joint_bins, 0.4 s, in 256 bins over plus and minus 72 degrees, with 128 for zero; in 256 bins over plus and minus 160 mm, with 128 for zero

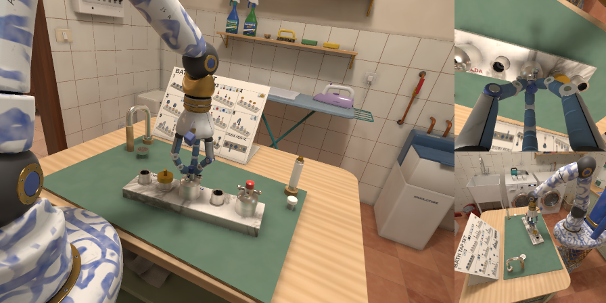R joints -31 17 -46 121 16 48 -108, 421 -63 122, 0 -1 -100, 11 99 -1, 14, tips 0 -13 146, 15 10 146, -13 6 146. Torso joints 539. Base. Camera -48 -334 440, 84 33 -44, 42 -90 13

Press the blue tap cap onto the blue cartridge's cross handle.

128 128 128 128 128 128 128 48 128 119 129 135 132 130 119 132 130 128 128 128 128
